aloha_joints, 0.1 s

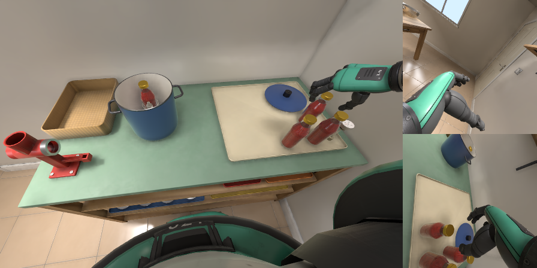R joints -15 42 50 130 73 -90 -49, 357 -436 243, 28 -29 -92, 71 70 0, 60, tips 15 9 124, 23 84 126, 6 85 126, -10 41 66, -22 39 59. L joints -32 13 49 140 -15 -62 127, 276 613 256, 83 46 -32, 48 -88 -1, 96, tips 15 12 123, 21 -106 124, 4 -106 125, -13 -107 122, -28 -104 102. Torso joints 297. Base. Camera 105 -14 541, 56 -11 -82, -18 -98 1
[-0.564, 0.229, 0.857, 2.437, -0.270, -1.077, 2.221, 1.00, 0.015, 0.012, 0.123, 0.021, -0.106, 0.124, 0.004, -0.106, 0.125, -0.013, -0.107, 0.122, -0.028, -0.104, 0.102, -0.265, 0.736, 0.880, 2.263, 1.274, -1.565, -0.852, 0.63, 0.015, 0.009, 0.124, 0.023, 0.084, 0.126, 0.006, 0.085, 0.126, -0.010, 0.041, 0.066, -0.022, 0.039, 0.059, 0.297, 0.000, 0.000, 0.000]

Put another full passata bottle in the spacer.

[-0.564, 0.229, 0.856, 2.437, -0.271, -1.077, 2.221, 1.00, 0.015, 0.012, 0.123, 0.021, -0.106, 0.124, 0.004, -0.106, 0.125, -0.013, -0.107, 0.122, -0.028, -0.104, 0.102, -0.278, 0.717, 0.867, 2.261, 1.257, -1.547, -0.870, 0.63, 0.015, 0.009, 0.124, 0.023, 0.084, 0.126, 0.006, 0.085, 0.126, -0.010, 0.041, 0.066, -0.021, 0.039, 0.059, 0.297, 0.000, 0.000, 0.000]
